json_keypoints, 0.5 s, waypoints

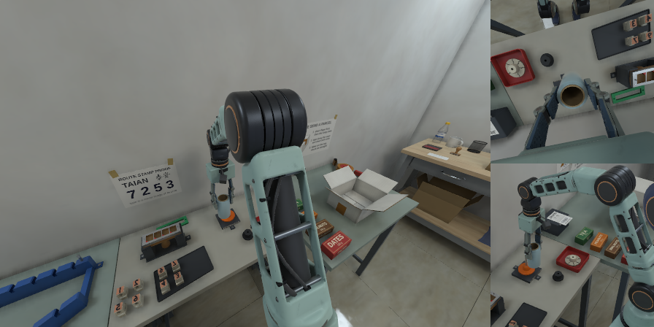R 522 14 1055, -2 1 -100, -16 99 1, 55. Base. Camera 5 104 1541, 81 -30 -50, -34 -94 0
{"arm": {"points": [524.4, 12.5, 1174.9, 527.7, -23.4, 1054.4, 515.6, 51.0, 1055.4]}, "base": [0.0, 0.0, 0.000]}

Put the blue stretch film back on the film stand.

{"arm": {"points": [598.5, -15.6, 1194.1, 602.8, -49.1, 1073.5, 591.2, 21.5, 1074.7]}}
